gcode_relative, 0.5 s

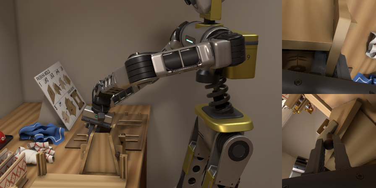R 479 -109 834, 27 93 -27, -62 -4 -78, 16. L 485 -5 849, 26 -7 -96, 93 -24 27, 11. Base. Camera 524 1278 1388, -17 -95 -27, -98 17 0

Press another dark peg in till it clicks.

T1 G91 G1 X-0.4 Y-2.2 Z0.8 A0.2 B0.2 C0.0 S30.9
T2 G91 G1 X0.0 Y0.0 Z0.0 A0.0 B0.0 C0.0 S0.0
